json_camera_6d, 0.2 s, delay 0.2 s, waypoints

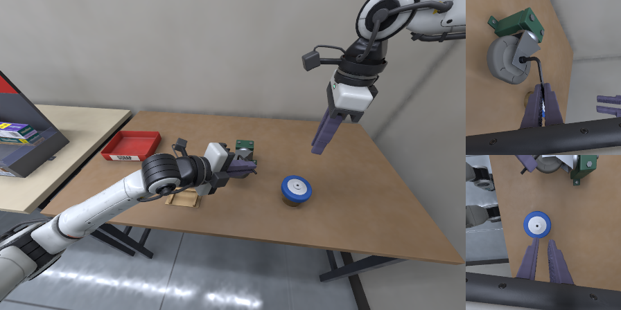R 221 -24 415, 0 69 72, 33 -68 65, 18. L 52 37 480, 72 1 69, 43 -79 -44, 5. Base. Head 0 46. Camera 520, 0 -69 -72
{"right": {"position": [0.221, -0.024, 0.415], "rotation": [-0.942, -0.243, 0.230, 0.334, -0.678, 0.655], "gripper": 0.018}, "left": {"position": [0.052, 0.037, 0.480], "rotation": [-0.546, -0.609, 0.576, 0.426, -0.793, -0.435], "gripper": 0.005}, "base": [0.000, 0.000, 0.000], "head": [-0.001, 0.804]}

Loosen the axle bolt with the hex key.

{"right": {"position": [0.221, -0.024, 0.415], "rotation": [-0.942, -0.243, 0.230, 0.334, -0.678, 0.655], "gripper": 0.018}, "left": {"position": [0.053, 0.038, 0.480], "rotation": [-0.546, -0.606, 0.579, 0.419, -0.795, -0.438], "gripper": 0.000}, "base": [0.000, 0.000, 0.000], "head": [0.000, 0.804]}
